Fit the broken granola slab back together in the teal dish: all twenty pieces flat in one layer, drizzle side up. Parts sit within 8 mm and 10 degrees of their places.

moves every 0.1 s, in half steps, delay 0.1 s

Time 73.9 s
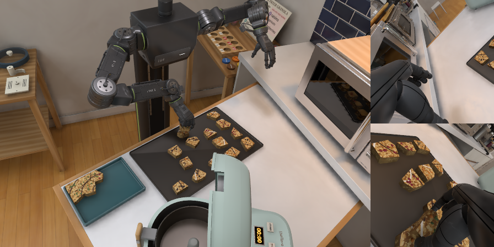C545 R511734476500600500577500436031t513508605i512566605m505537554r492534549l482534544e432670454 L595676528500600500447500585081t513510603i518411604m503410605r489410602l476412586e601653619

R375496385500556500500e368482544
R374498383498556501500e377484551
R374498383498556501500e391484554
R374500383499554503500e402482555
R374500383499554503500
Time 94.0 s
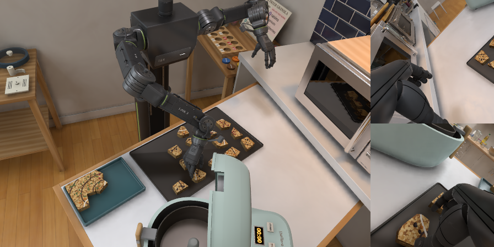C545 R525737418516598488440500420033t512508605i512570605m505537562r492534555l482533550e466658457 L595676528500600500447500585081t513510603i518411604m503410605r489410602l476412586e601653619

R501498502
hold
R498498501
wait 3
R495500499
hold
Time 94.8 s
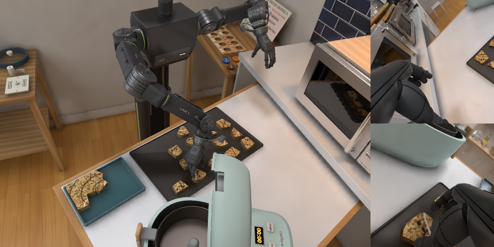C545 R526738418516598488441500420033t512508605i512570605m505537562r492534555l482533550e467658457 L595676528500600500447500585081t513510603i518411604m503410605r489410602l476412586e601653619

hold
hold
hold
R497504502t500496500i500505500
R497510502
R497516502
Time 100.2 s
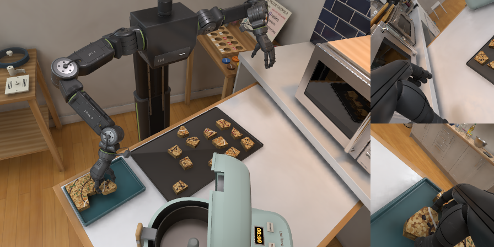C545 R438737397515598487434500425032t513509604i513568605m505538554r492535548l481535543e397661468 L595676528500600500447500585081t513510603i518411604m503410605r489410602l476412586e601652619

R499502503497500499500
R499506503496502498500
R499518503
R499528503497502499500
R498532504
R498530504
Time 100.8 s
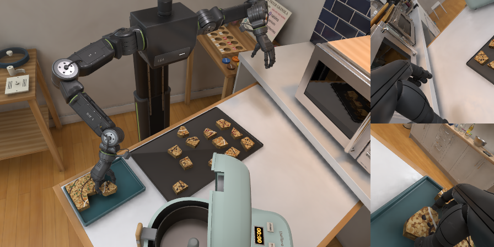C545 R438740397516598485433499426032t513509604i513568605m505538554r492535548l481535543e397662468 L595676528500600500447500585081t513510603i518411604m503410605r489410602l476412586e601652619

R498520504
hold
hold
hold
hold
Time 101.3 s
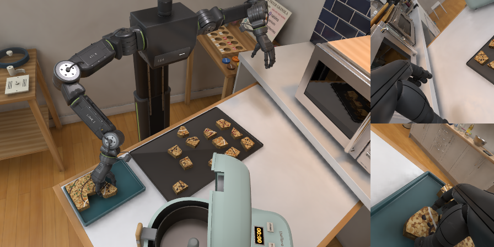C545 R438743397516597484433499426032t513509604i513568605m505538554r492535548l481535543e398663467 L595676528500600500447500585081t513510603i518411604m503410605r489410602l476412586e601652619

Rt501504500i500496500
Rt501500500i500499500
Rt500499500i500501500
Rt499498500i500502500
Rt499498500i500502500
Rt499497500i500503500
Rt500498500i500503500m500500501r500500501l500500501
Rt500499500m500499504r500498502l501498502
R499492503t500501500m500500505r500498503l501498503
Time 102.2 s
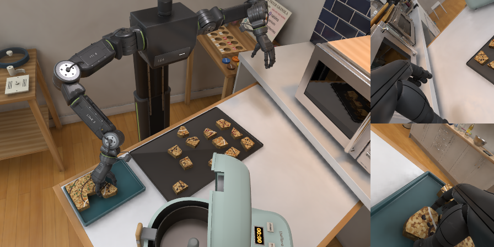C545 R438743397516597484433499426038t512505605i513572605m505538554r492535548l481535544e398663467 L595676528500600500447500585081t513510603i518411604m503410605r489410602l476412586e601652619

R499478503m500500505r500499505l501498503
R505464504500494500500m500500505l500500504
R512456509500484500500
R528458516501468502500r500500502
R545468522502450503500l500500501
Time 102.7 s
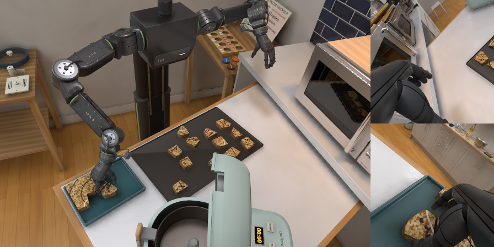C545 R438739398516598485435499424037t513506604i513573605m505537562r492533554l482533549e397662469 L595676528500600500447500585081t513510603i518411604m503410605r489410602l476412586e601652619

R561478529503432505500
R577486536503416505500
R586488540501404506500
R592490543501398506500
R595490544500394507500
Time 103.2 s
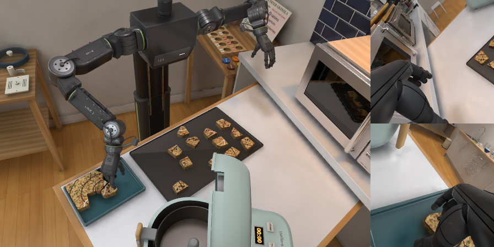C545 R450735403517598495475499403037t513506604i513573605m505537562r492533555l482533550e393661471 L595676528500600500447500585081t513510603i518411604m503410605r489410602l476412586e601652619

R596492546500394507500
R598494545499394505500
R598496545499394505500
R598498545496394505500
R596498546495394503500
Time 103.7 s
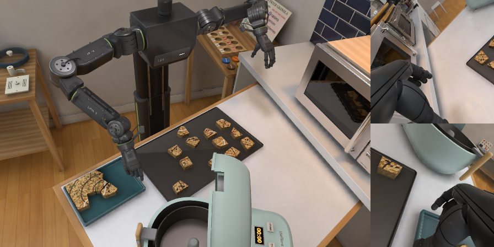C545 R469734412511599506545500411037t513506604i513573605m505537562r492533555l482533550e396660469 L595676528500600500447500585081t513510603i518411604m503410605r489410602l476412586e601652619

R596500546493394504500
R599500547492396502500
R599502547492396502500
R600504548493394500500
R598508549495394499500e592534463
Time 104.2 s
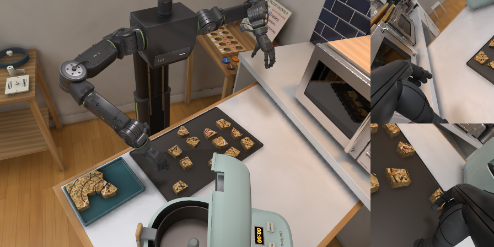C545 R486734420502600507590501456037t512506604i513573605m505537562r492533555l482533550e407661462 L595676528500600500447500585081t513510603i518411604m503410605r489410602l476412586e601652619

R598508549494394497500
R593510548494398497500
R583510544494408497500
R569510539494422497500
R552510530495440496500
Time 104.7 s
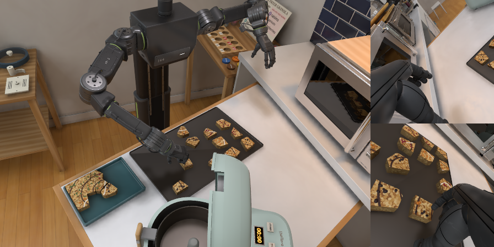C545 R507736430499600502595501531037t512506604i513573605m505537562r492533555l482533550e426668455 L595676528500600500447500585081t513510603i518411604m503410605r489410602l476412586e601652619

R535508521496460498500
R519502512499478498500
R506500506
hold
hold
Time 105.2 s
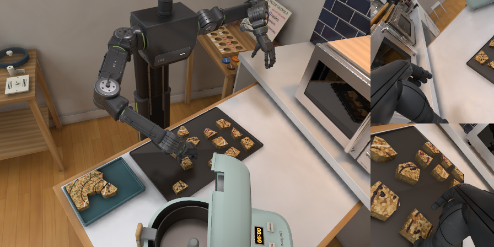C545 R514737433500600500583500556037t512506604i513573605m505537562r492533555l482533550e436671454 L595676528500600500447500585081t513510603i518411604m503410605r489410602l476412586e601652619

hold
hold
hold
hold
R496500500
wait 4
R497510502i500498500e504500500
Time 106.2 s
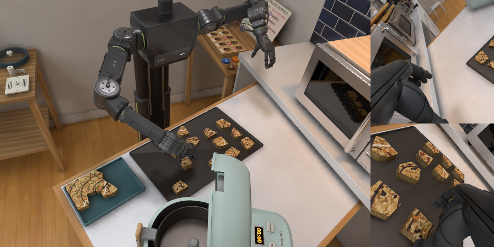C545 R514738433500600500582500557037t512506604i513573605m505537562r492533555l482533550e436671454 L595676528500600500447500585081t513510603i518411604m503410605r489410602l476412586e601652619

R497524502497500499500t500505500i500494500m500500499r500501499e511506498
R498534501t500502500i500497500m500499500r500501500
R499536503t500502500i500497500
R499526503t500501500i500501500m500500501
hold
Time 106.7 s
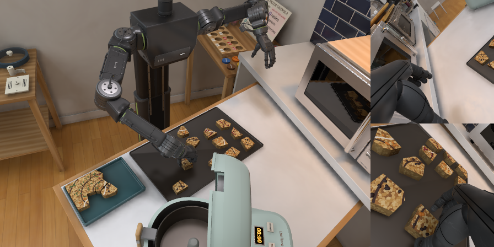C545 R514743433500600500582500557032t513508605i513569605m505536562r492534555l482533550e437672454 L595676528500600500447500585081t513510603i518411604m503410605r489410602l476412586e601652619

Ri500501500
hold
R497500502
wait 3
Rt500505500i500495500
hold
